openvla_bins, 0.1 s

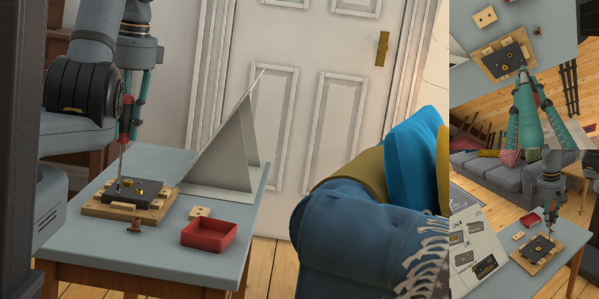R -206 -36 1517, -12 96 23, 20 26 -94, 28. Camera 529, 12 -96 -24

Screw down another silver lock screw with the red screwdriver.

128 128 128 134 83 117 1
